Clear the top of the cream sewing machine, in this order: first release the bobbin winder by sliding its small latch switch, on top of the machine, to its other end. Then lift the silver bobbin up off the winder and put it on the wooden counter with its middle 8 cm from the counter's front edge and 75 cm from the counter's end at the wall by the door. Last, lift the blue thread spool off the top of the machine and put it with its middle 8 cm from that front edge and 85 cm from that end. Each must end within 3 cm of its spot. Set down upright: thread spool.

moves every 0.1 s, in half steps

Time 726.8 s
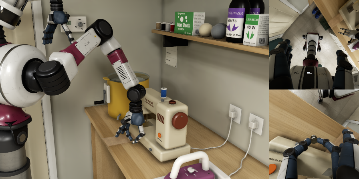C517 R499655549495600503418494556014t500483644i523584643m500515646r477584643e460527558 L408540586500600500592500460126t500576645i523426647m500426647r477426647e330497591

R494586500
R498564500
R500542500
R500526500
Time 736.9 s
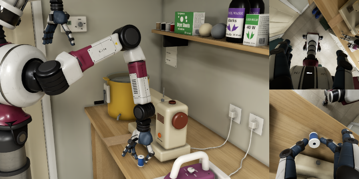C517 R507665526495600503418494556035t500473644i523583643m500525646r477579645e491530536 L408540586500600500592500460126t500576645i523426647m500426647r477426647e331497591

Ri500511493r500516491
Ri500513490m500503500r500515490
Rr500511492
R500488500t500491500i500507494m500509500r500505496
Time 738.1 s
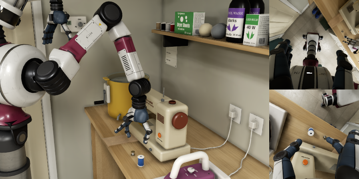C517 R502636524495600504417494556069t500456644i523598633m500543646r477601631e471508539 L408540586500600500592500460126t500576645i523426647m500426647r477426647e331497591

R496488498r500503497
Rr500503497
R500500500
hold
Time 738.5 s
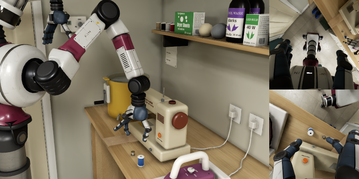C517 R501635524495600503418494556070t500455644i523598633m500543646r477601631e469507540 L408540586500600500592500460126t500576645i523426647m500426647r477426647e331497591

hold
hold
hold
hold
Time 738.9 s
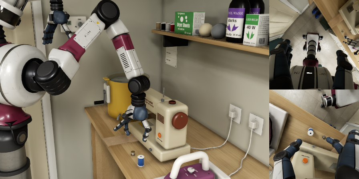C517 R501635524495600503418494556070t500455644i523598633m500543646r477601631e469507540 L408540586500600500592500460126t500576645i523426647m500426647r477426647e331497591

hold
hold
hold
hold
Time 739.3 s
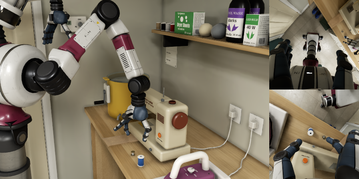C517 R501635524495600503418494556070t500455644i523598633m500543646r477601631e469507540 L408540586500600500592500460126t500576645i523426647m500426647r477426647e331497591

done
